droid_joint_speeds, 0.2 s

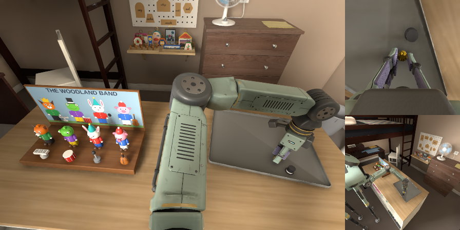R joints -5 102 97 94 78 82 -140, 632 -361 819, 0 0 -100, -79 61 0, 23. Torso joints 614. Base. Head 5 42. Camera 239 7 1351, 74 6 -67, 9 -100 0

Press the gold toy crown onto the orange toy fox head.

[0.00, 0.00, 0.00, 0.00, 0.00, 0.00, 0.00, 0.85, 0.000, 0.000, 0.000, 0.00, 0.00, 0.00]
